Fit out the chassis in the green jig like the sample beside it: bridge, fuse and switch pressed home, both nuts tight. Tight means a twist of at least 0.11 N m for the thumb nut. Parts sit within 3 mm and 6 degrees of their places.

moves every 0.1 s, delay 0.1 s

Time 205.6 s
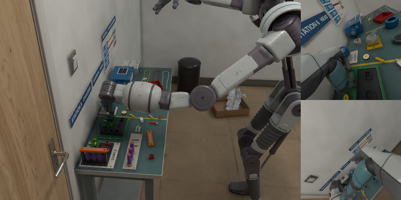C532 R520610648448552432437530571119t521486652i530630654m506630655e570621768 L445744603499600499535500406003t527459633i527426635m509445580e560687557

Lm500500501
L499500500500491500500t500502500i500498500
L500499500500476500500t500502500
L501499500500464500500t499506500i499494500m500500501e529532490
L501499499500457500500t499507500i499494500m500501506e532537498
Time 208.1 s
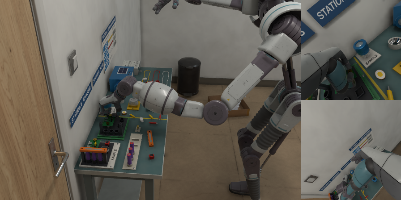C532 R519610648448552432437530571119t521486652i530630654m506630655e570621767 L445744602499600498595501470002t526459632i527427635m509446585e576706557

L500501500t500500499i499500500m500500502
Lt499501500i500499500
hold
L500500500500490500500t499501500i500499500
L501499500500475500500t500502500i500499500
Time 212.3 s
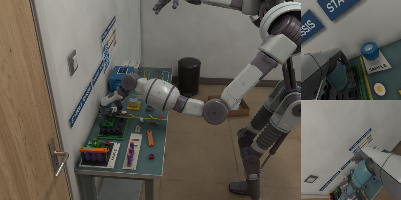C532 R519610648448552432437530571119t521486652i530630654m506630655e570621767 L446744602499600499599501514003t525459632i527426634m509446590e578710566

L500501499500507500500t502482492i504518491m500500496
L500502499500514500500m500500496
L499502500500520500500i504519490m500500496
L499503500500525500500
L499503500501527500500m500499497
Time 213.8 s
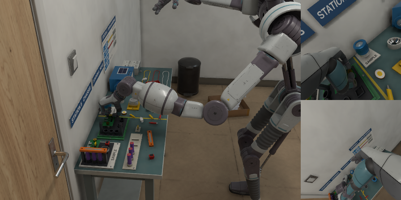C532 R519610648448552432437530571119t521486652i530630654m506630655e570621767 L446745602500600500598500479006t528461633i527424635m509446581e576707558

L501500501499476501500t496500500
Lt498500500
hold
Lt500492497i501507496m500500498
Lt502484494i503513493m500501496
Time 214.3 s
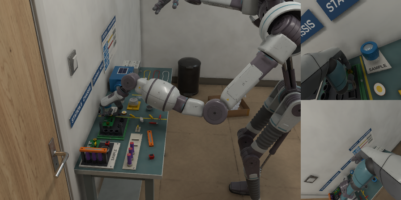C532 R519610648448552432437530571119t521486652i530630654m506630655e570621767 L446744602499600499599501514008t524464633i526425636m509446593e578710565

L500500500500501500500t502480491i503517490
L500500500500503500500m500500496
L500500500500507500500t502483492i503517491m500500496
L500500500500514500500t502483492m500500496
L499500500500520500500i504518490m500500496
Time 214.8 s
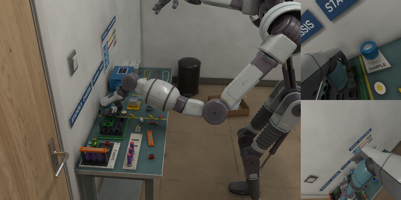C532 R519610648448552432437530571119t521486652i530630654m506630655e570621767 L446745602499600499599501512002t524459632i527427634m509446588e578710564

L499501500500525500500m500500496
L499501501500527500500
L499501501501526499500m500500496
L499502501501522499500
L500502501501513500500
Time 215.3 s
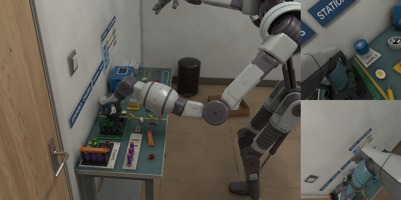C532 R519610648448552432437530571119t521486652i530630654m506630655e570621767 L445744602499600498597501474001t526458632i527427635m509446582e576705556

Lm500498499
L501501501500501499500
hold
hold
Lt499485493i504517490
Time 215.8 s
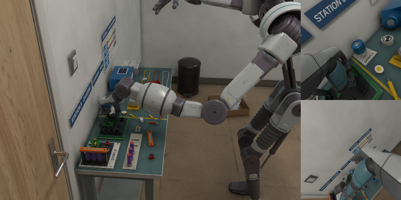C532 R519610648448552432437530571119t521486652i530630654m506630655e570621768 L445744602499600499591500459002t527458632i527427635m509444579e574703554

Lt499493497i501509496
Lt500501500i500501500
L500502502500500500500i500499500
L500502501t500501500
Lt500501500i500499500
Li500498500
Lt500505501i499494500m500500501
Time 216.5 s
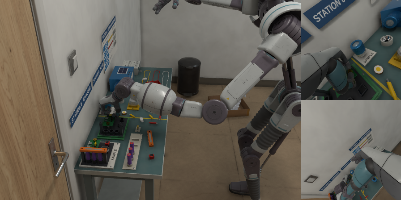C532 R519610648448552432437530571119t521486652i530630654m506630655e570621768 L445745603499600499591500459005t526460632i527425635m509444579e574704555

Lt499508502i499491500m500501506
L500500500t499507501i499492500m500500507
Lt498502500i499494500m500500507
L500495500t499498500m500500507
L500487500t499500500i500498500m500501507
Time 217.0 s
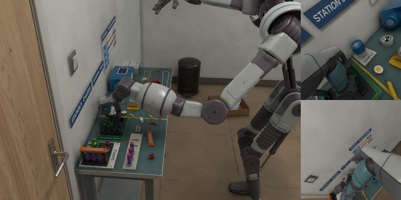C532 R519610648448552432437530571119t521486652i530630654m506630655e570621767 L445745602499600499591500459017t526468634i526416635m509445585e574704555

L507477496500497500500t499497500i500504500
L519471490500493500500t500496500
L534474482500490500500t500496500i501505500
L544480476500488500500i501504500
L551489472500487500500
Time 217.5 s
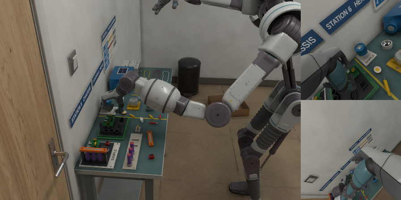C532 R519610648448552432437530571119t521486652i530630654m506630655e570621768 L452734599499600499594501466011t524463633i526419635m509446593e579705549

L553496471500487499500t500504500i500501500
L550503472500487499500t500496498i500506498m500500498
L546509475500487499500t500501500i500501500m499500500
L536514481500489499500t500499499i500502499
L522517488500493499500t500501501i500497501m500500501
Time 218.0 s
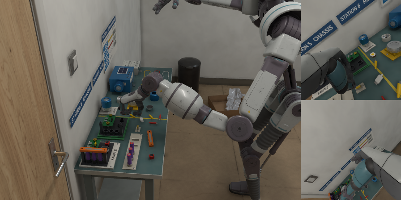C532 R519610648448552432437530571119t521486652i530630654m506630655e570621768 L477732586498600499599502488006t524461633i527424634m509446592e601714535

L510514494500496499500
hold
Lt500499500
hold
hold
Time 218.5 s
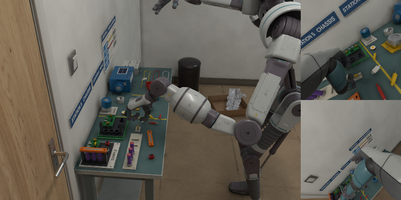C532 R519610648448552432437530571119t521486652i530630654m506630655e570621767 L483737583499600499600501495009t524462634i527421635m509446593e608717534

L500511500
L500521500499502499500
L500525500
L499518499
L500514500
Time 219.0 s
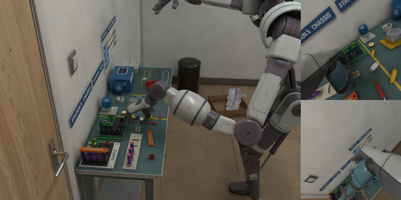C532 R519610648448552432437530571119t521486652i530630654m506630655e570621767 L483743583500600498600500494008t524462633i527421635m509446593e609718534

L501511500
L501506500
L500503500
hold
hold
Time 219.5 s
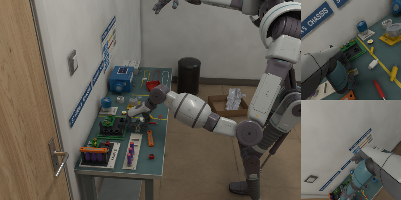C532 R519610648448552432437530571119t521486652i530630654m506630655e570621767 L483748582500600498600500493008t524462633i527421635m509446593e611719535

Lt500499500i500501500
Lt500495500i500505500
hold
Li500505500
Lt500497500i501505500
Li501505500
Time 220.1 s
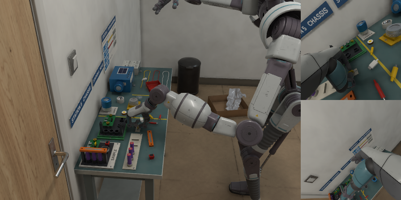C532 R519610648448552432437530571119t521486652i530630654m506630655e570621767 L483748583500600498600500493002t524458633i527426635m509446593e611719535

Lt500497500i501505500
Lt499496500i500505500
Lt500496500i500504500
Lt500499499i500501499
Lt501497497i501503497m500500497
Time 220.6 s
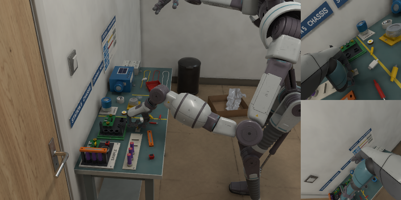C532 R519610648448552432437530571119t521486652i530630654m506630655e570621767 L483748583500600498600500493000t524454634i527432636m509446593e610719535

Lt501494496i501506496m500501496
hold
Li501506497m500500496
Lm500500496
Lm500500496
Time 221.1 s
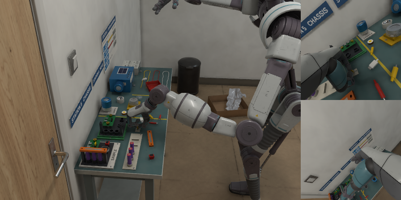C532 R519610648448552432437530571119t521486652i530630654m506630655e570621767 L483748583500600498600500493000t524453633i528433635m509446589e610719535

Lm500500496
hold
L500498500m500500496
L501495500
L500491500m500499497
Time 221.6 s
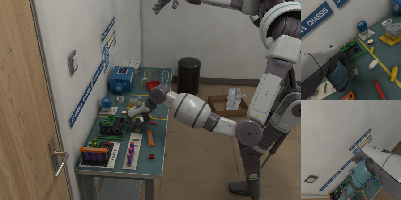C532 R519610648448552432437530571119t521486652i530630654m506630655e570621767 L483748583500600498600500493000t524453633i528433635m509446582e610719535

L500488500
L495483501502499501500
L486477503505498501500
L473473507508497501500
L460473510510496501500
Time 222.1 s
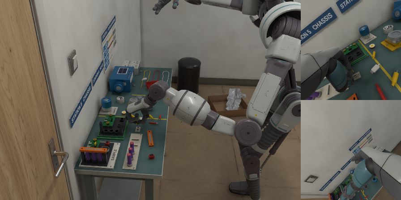C532 R519610648448552432437530571119t521486652i530630654m506630655e570621767 L482742583499600500600501494000t524453633i528433635m509445579e608718535

L451478513511495501500
L447483514511495502500
L448491514511495503500
L452502512511495503500
L464511509509496503500
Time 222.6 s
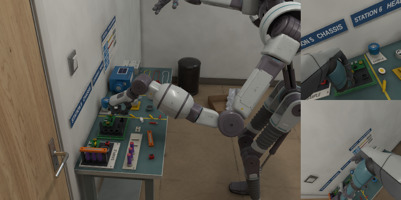C532 R519610648448552432437530572119t521486652i530630654m506630655e570621767 L457731590496598519600503503000t524453633i528433635m509445579e590713547

L481517505506497503500
L495516501
L500510500
hold
L500500500
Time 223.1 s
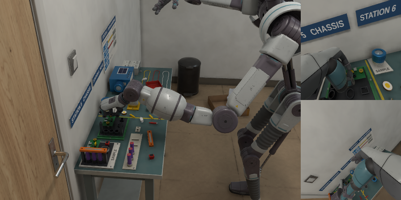C532 R519610648448552432437530571119t521486652i530630654m506630655e570621767 L448737592493596528600506507000t524453633i528433635m509445579e586713553

hold
hold
hold
L501504501500501500500
L501508503
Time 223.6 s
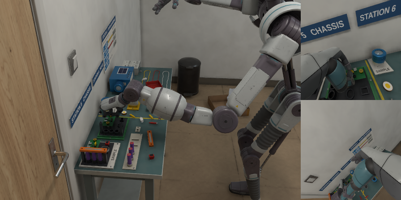C532 R519610648448552432437530571119t521486652i530630654m506630655e570621767 L448737592492596528600506507000t524453633i528433635m509445579e586713553

L501510502
L500508501
L500506500
L500504500
L500503500
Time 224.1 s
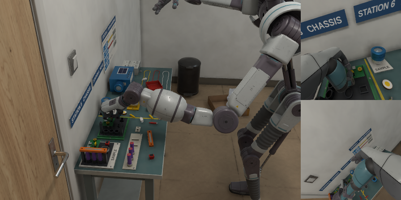C532 R519610648448552432437530571119t521486652i530630654m506630655e570621767 L448740593492596528600506506000t524453633i528433635m509445579e587714554

L500502500
hold
hold
hold
L500501500
hold
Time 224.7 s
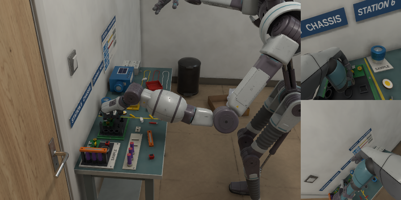C532 R519610648448552432437530571119t521486652i530630654m506630655e570621767 L448741593492596528600506507000t524453633i528433635m509445579e587714554

L500501499
L500501498
L500501498499500500500
L500501498497500500500
L500499500491500501500
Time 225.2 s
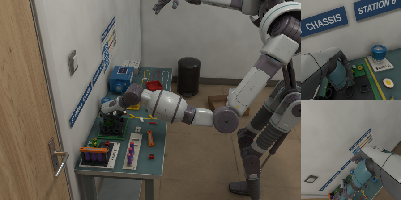C532 R519610648448552432437530571119t521486652i530630654m506630655e570621767 L448742593492596527600506506000t524453633i528433635m509445579e587714554

L500499501485500502500
L500499504482500502500
L500499504483500501500
L500499503488500501500
L500499502493500501500
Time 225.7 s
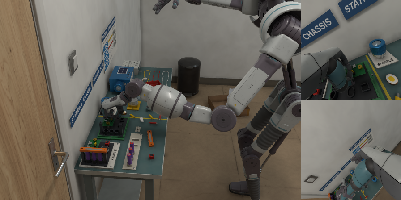C532 R519610648448552432437530571119t521486652i530630654m506630655e570621767 L448741592490599503599510505000t524453633i528433635m509445579e585713555

hold
hold
hold
hold
L500501499503500499500t501495498i501507496m500499499
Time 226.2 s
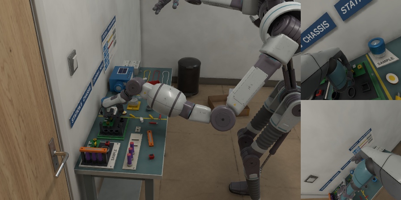C532 R519610648448552432437530571119t521486652i530630654m506630655e570621767 L448741593489599499599511504000t524453632i528433635m509445579e585713556

L500501498507500499500
L499501496511500499500
L500502496513500499500e504500493
L500502497509500499500
hold
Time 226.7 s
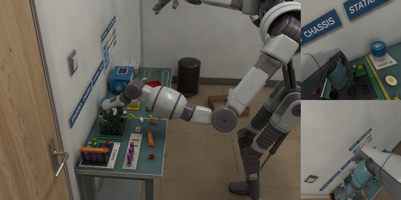C532 R519610648448552432437530571119t521486652i530630654m506630655e570621768 L448741592491599514600508506000t524454633i528433635m509444578e586713554

L500502500499500500500
L500502501496500500500
L500502502493500501500
L500502503491500501500
L500502503490500501500
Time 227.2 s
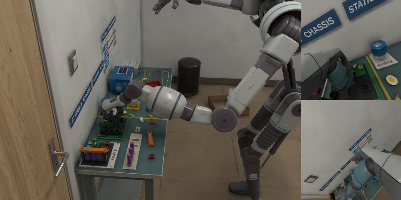C532 R519610648448552432437530571119t521486652i530630654m506630655e570621768 L448741592490599509599509505000t524454632i528433635m509444578e586713554

L500501503491500501500
L500502502494500500500
L500502501
L500502500499500500500
hold
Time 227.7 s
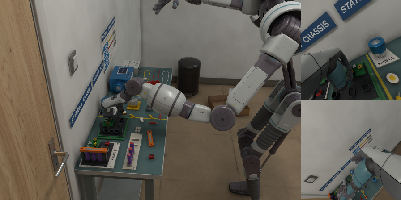C532 R519610648448552432437530571119t521486652i530630654m506630655e570621768 L448741592490599499599510504000t524454632i528433635m509444578e585712555

hold
L500502500502500499500
L500501499505500499500
L500502498507500499500
L500502498506500500500
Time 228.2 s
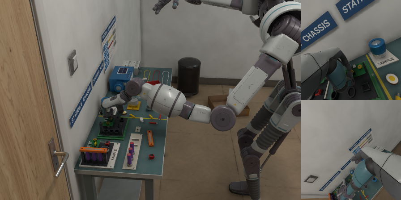C532 R519610648448552432437530571119t521486652i530630654m506630655e570621768 L448741592490599503599509505000t524454632i528433635m509444578e585712555

L500501499504500500500
hold
hold
hold
L500500500
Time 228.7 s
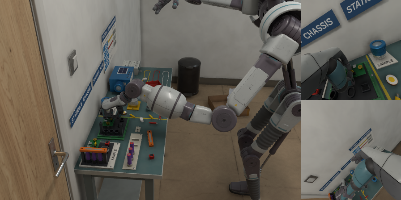C532 R519610648448552432437530571119t521486652i530630654m506630655e570621768 L448741592490599508599509505000t524454632i528433635m509444578e586713554

hold
Lt501496499i501505498
Lt500499500i500502499
Lt500501500i500499500
hold
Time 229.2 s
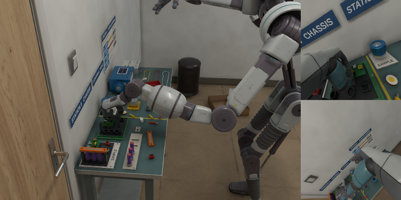C532 R519610648448552432437530571119t521486652i530630654m506630655e570621768 L448741592490599508599509505000t524454633i528433635m509444578e586713554

Lt500501500i500499500
Lt500501500i500499500
Lt500503500i499497500
Lt500505500i499495500
Lt500504500m500501502
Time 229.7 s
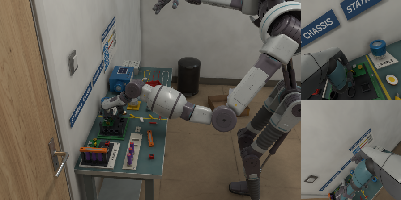C532 R519610648448552432437530571119t521486652i530630654m506630655e570621768 L448741592490599508599509505000t524456633i527430635m509444578e586713554

Lt500501500i499496500m500501507
Li500498500
Lm500500507
Lm500500507
Lm500500507
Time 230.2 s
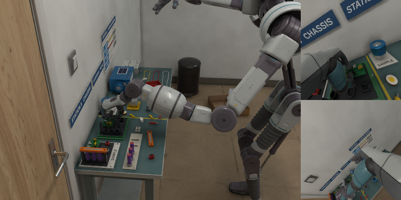C532 R519610648448552432437530571119t521486652i530630654m506630655e570621768 L448741592490599508599509505003t524459633i527425635m509445587e586713554

hold
hold
L500492500
L500485500500501500500t500502500i499498500
L499483499500506500500t500505500i499494500
